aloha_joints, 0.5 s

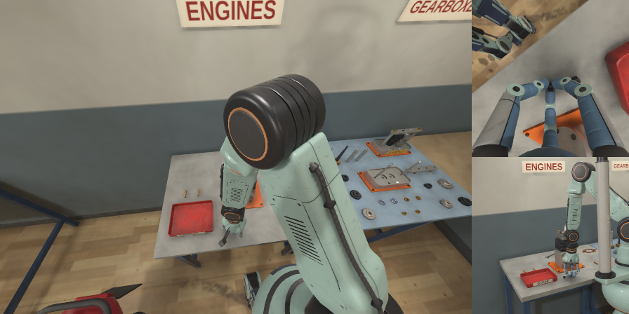R joints -33 33 138 -40 5 48, 248 177 19, -1 0 -100, 91 42 -1, 7, tips 0 -11 146, 10 5 147, -11 6 146. Torso joints 296. Base. Head -8 50. Camera 48 199 744, 64 -9 -77, -14 -99 0
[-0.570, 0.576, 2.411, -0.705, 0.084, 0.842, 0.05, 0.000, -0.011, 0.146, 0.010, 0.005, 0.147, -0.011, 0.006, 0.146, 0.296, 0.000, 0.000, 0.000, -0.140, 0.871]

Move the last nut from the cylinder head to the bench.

[-0.570, 0.593, 2.410, -0.871, 0.070, 1.008, 0.00, 0.000, 0.003, 0.139, -0.008, -0.005, 0.135, 0.006, -0.003, 0.136, 0.296, 0.000, 0.000, 0.000, -0.139, 0.871]
